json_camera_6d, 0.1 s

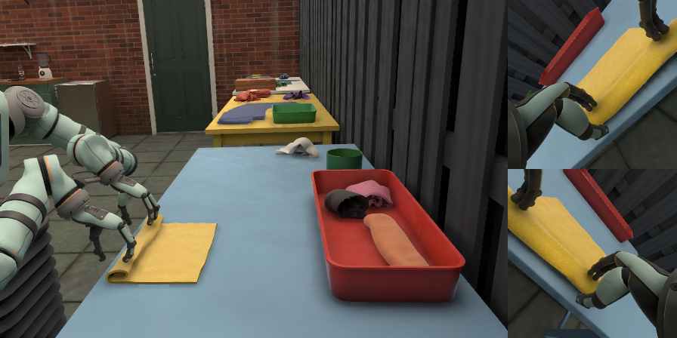R -279 173 814, 8 96 28, 100 -6 -7, 38, tips 12 14 104, 18 65 105, 3 64 105. L -275 124 975, 7 96 29, -100 5 6, 38, tips 13 -14 104, 17 -65 105, 3 -64 105. Base. Camera 425, -4 -96 -29
{"right": {"position": [-0.279, 0.173, 0.814], "rotation": [0.047, -0.285, 0.957, 0.996, -0.065, -0.068], "gripper": 0.038, "thumb": [0.012, 0.014, 0.104], "index": [0.018, 0.065, 0.105], "middle": [0.003, 0.064, 0.105]}, "left": {"position": [-0.275, 0.124, 0.975], "rotation": [-0.044, 0.291, -0.956, -0.997, 0.055, 0.062], "gripper": 0.038, "thumb": [0.013, -0.014, 0.104], "index": [0.017, -0.065, 0.105], "middle": [0.003, -0.064, 0.105]}, "base": [0.000, 0.000, 0.000]}

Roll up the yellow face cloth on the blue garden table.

{"right": {"position": [-0.280, 0.183, 0.818], "rotation": [0.047, -0.285, 0.957, 0.996, -0.064, -0.068], "gripper": 0.038, "thumb": [0.012, 0.014, 0.104], "index": [0.018, 0.065, 0.105], "middle": [0.003, 0.064, 0.105]}, "left": {"position": [-0.276, 0.134, 0.979], "rotation": [-0.044, 0.292, -0.956, -0.997, 0.055, 0.063], "gripper": 0.038, "thumb": [0.013, -0.014, 0.104], "index": [0.017, -0.065, 0.105], "middle": [0.003, -0.064, 0.105]}, "base": [0.000, 0.000, 0.000]}
